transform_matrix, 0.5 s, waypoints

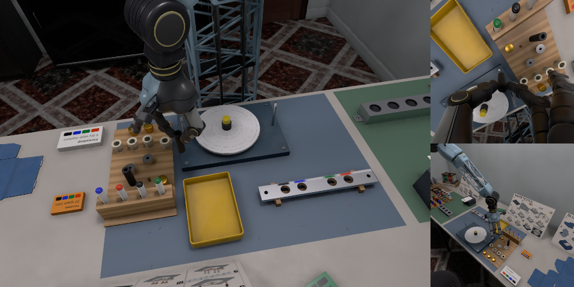R 554 -352 133, -2 -3 -100, -72 -69 4, 14, tips 0 -20 175, 30 101 174, 0 18 178, -30 101 174. Base. Camera 1010 -391 620, -62 18 -77, 34 94 -6
matrix: 0.696 -0.718 -0.021 0.554 -0.718 -0.695 -0.035 -0.352 0.010 0.040 -0.999 0.133; gripper: 0.014; thumb: 0.000 -0.020 0.175; index: 0.030 0.101 0.174; middle: 0.000 0.018 0.178; ring: -0.030 0.101 0.174
base: 0.000 0.000 0.000

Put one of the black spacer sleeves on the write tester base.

matrix: 0.769 -0.639 -0.026 0.540 -0.640 -0.768 -0.032 -0.233 0.000 0.041 -0.999 0.164; gripper: 0.000; thumb: 0.000 -0.013 0.173; index: 0.030 0.099 0.175; middle: 0.000 0.007 0.173; ring: -0.030 0.099 0.175
